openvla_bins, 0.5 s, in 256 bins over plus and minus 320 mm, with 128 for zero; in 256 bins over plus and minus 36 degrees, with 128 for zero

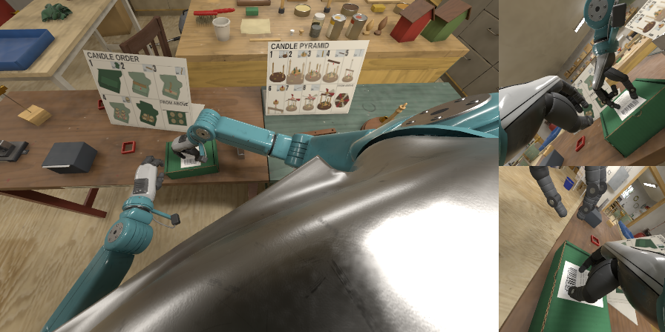R -229 -32 650, -3 45 89, -98 -17 5, 22, tips 15 21 124, 15 72 125, 7 43 75. L -286 13 546, -15 -21 97, 7 97 22, 18, tips 15 -31 124, 21 -63 125, 4 -64 125. Base. Camera 648, 0 -46 -89

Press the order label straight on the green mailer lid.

128 130 131 128 128 128 58 128 128 128 128 128 128 128 128 128 118 127 120 128 128 128 46 128 128 128 128 128 128 128 128 128 128 128 128
